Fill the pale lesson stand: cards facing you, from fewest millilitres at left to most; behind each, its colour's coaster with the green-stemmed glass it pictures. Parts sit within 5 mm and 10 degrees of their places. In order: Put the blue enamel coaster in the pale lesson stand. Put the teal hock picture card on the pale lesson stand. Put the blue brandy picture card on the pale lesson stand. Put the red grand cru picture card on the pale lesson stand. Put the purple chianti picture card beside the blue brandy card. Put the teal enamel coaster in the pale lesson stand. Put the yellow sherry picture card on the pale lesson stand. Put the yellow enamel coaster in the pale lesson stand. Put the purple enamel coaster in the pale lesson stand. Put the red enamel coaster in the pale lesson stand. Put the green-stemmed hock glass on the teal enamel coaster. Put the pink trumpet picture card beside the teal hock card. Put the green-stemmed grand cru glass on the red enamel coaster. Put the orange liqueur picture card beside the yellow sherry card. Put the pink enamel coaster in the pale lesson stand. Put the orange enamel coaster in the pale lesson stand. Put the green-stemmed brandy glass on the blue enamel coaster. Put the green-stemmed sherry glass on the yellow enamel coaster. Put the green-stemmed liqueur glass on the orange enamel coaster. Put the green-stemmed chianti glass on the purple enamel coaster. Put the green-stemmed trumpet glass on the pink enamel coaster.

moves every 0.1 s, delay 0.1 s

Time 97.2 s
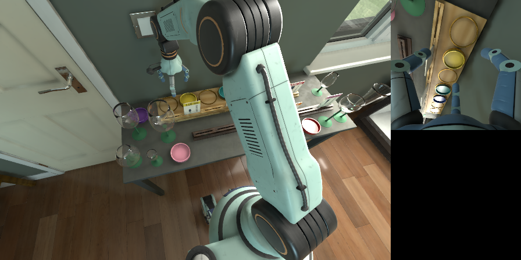C562 R473632381500600499503501600105t500440647i553531647m448530647e513537311 E486562

R455480483499516500500
R455481485500516500500
R454481486500515500500
R454481487500514501500
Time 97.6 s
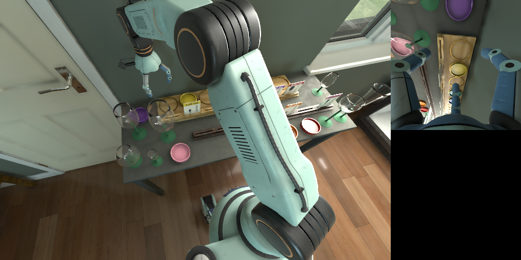C562 R455624375500600499524501597105t500440647i553531647m448530647e506538309 E486562

R457488490500512501500
R461498492500510500500
R468513494500508500500
R474527495500507501500
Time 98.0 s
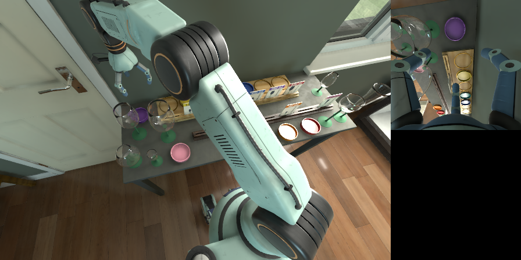C562 R436619370500600499542501591105t500440647i553531647m448530647e496547308 E486562

R481540496500507501500
R488548497500506500500
R493552499500505500500
R497552499
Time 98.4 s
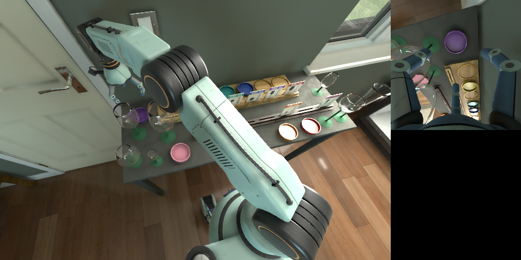C562 R428635369500600499551501586105t500440647i553531647m448530647e489558310 E486562

R499548500
R500544500
R500535500
R500525500
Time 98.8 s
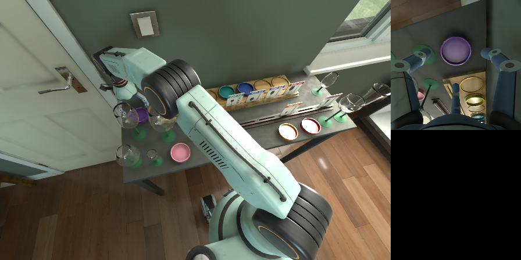C562 R427656369500600499553501585105t500440647i553531647m448530647e486567312 E486562

R500517500
R501513500
R500508501
R500505500500501500500
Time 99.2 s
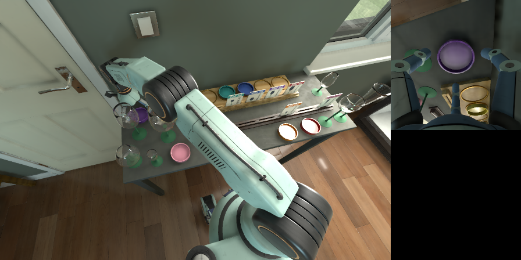C562 R427665368500600499553501585105t500440647i553531647m448530647e486572313 E486562

hold
R500501500
hold
hold
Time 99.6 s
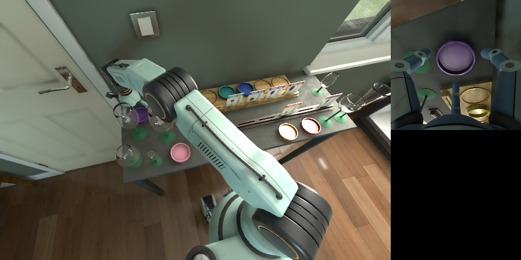C562 R427666369500600499554501584105t500440647i553531647m448530647e485572313 E486562

R501505500
R502511500
R502513500
R501511500
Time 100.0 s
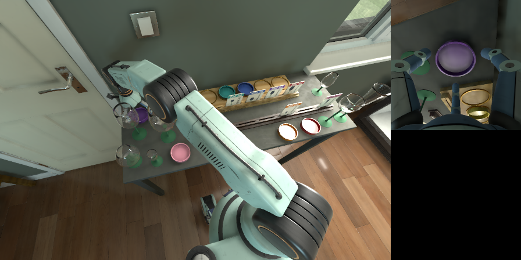C562 R427668369500600499554501584105t500440647i553531647m448530647e485574313 E486562

R500509500
R500507500
R500504500
hold
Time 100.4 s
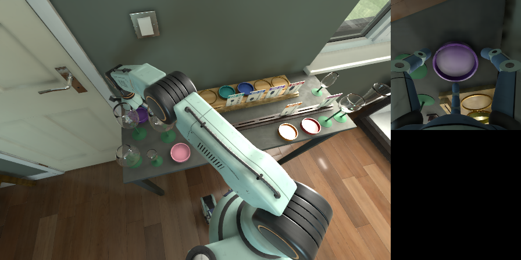C562 R427673369500600499554501584105t500440647i553531647m448530647e485576314 E486562

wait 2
Rt500512500i491494500m509495500
hold
Ri490494500m509495500
Rt500493500i499500500m501500500
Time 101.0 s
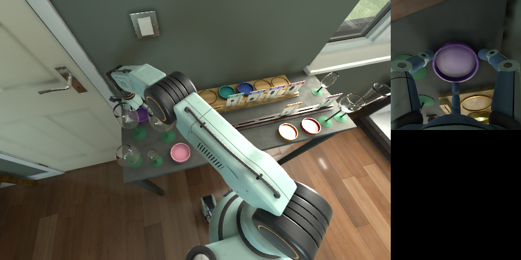C562 R427673369500600499554501584090t500448647i547527647m454527647e485576314 E486562

Rt500500499i491495499m508496499
Rt500509499i482490497m517490497
Rt500517498i477487495m523487495
Rt500516499i479488496m521488496
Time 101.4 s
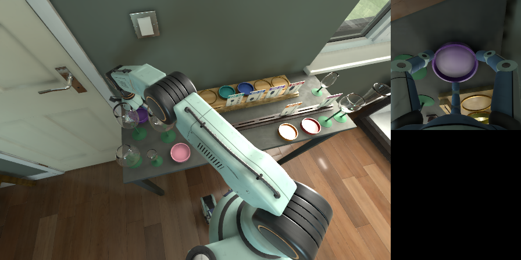C562 R427673369500600499554501584086t500446646i543525646m457524646e485576314 E486562

R500496500m521489496
R500491500
R500481500
R500471500
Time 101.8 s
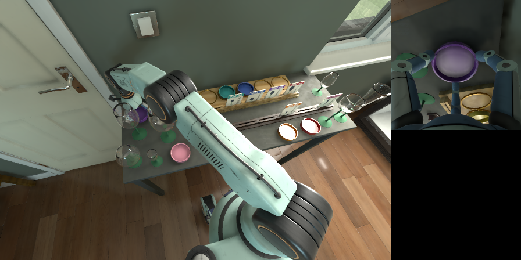C562 R427670368500600499554501584085t500447646i543525646m457524646e485575314 E486562

R499460500
R500453500
R501448500
R503447500500499500500
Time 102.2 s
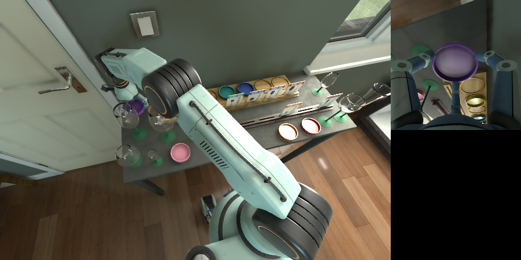C562 R427652369500600499554501584085t500447646i543525646m458524646e487566312 E486562

R508449502500498500500
R515450505500498500500
R525456508500497500500
R534464510500497500500
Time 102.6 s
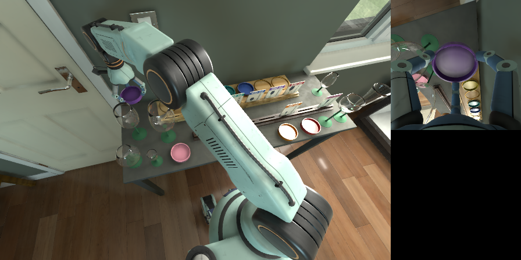C562 R432630370499600500551501586085t500447646i543525646m458524646e492554309 E486562

R542473512499497499500
R547482513499496499500
R549491514500496500500
R551497515500496500500
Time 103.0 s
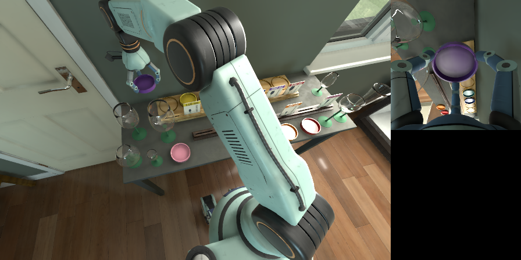C562 R451620375499600499547501589085t500447646i543525646m458524646e503541309 E486562

R552502515500495499500
R550506515500494499500
R549507514500494500500
R549508514500494500500
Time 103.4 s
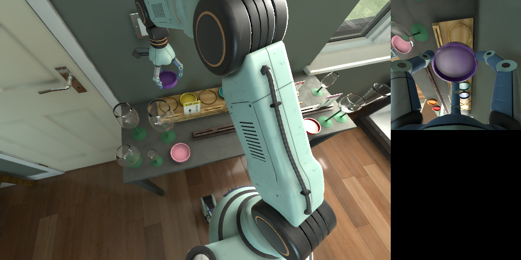C562 R474621381499600499539501592085t500447646i543525646m458524646e515534309 E486562

R550509514500494499500
R550510514500493499500
R550509515500493500500
R549509514500493500500
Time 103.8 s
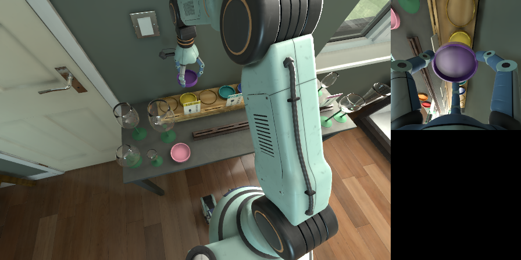C562 R496625386499600499530501595085t500447646i543525646m458524646e524531311 E486562

R550510514500492499500
R550510514500492499500
R549510514500493499500
R550509515500493500500
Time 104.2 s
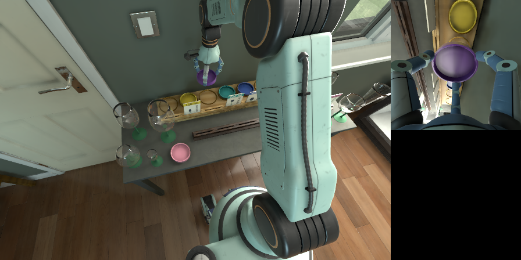C562 R518630392500600498518502598085t500447646i543525646m458524646e533531315 E486562

R550509515500493500500
R550511514500493499500
R549512514501493499500
R549512514501493500500
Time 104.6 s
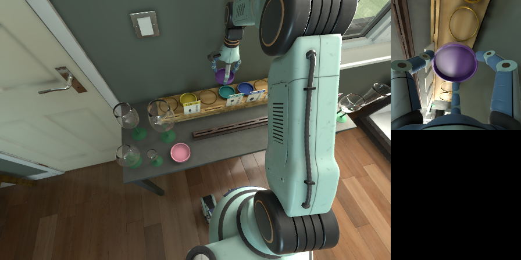C562 R540634398500600498507502600085t500447646i543525646m458524646e542535319 E486562

R549511514500494500500
R550513514500495499500
R550514514500495499500
R549515514500495500500
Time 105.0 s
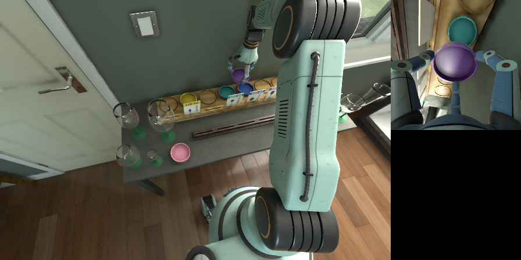C562 R562640403500600498499502600085t500447646i543525646m458524646e552541325 E486562

R549516514500496500500
R548518514501496499500
R546520513501496499500i480487496
R545523513500497499500
